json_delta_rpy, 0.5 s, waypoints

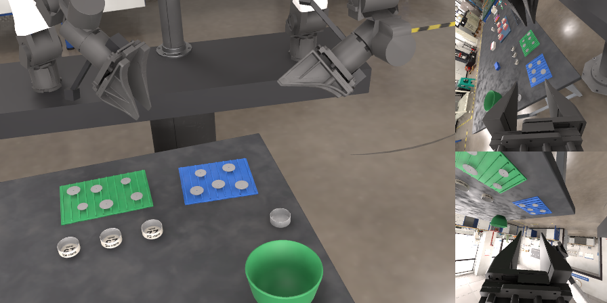R 327 -92 126, 50 64 -58, -81 59 -5, 37. L 360 176 172, 18 -82 -54, -83 17 -53, 54. Camera 1231 -55 675, -80 11 -59, 17 99 -4

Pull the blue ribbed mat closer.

{"right": {"position": {"x": 27.2, "y": 31.6, "z": -21.6}, "rotation": {"roll": -6.5, "pitch": 4.3, "yaw": 9.9}}, "left": {"position": {"x": 52.9, "y": -13.8, "z": -37.8}, "rotation": {"roll": 22.1, "pitch": -21.8, "yaw": -26.6}}}
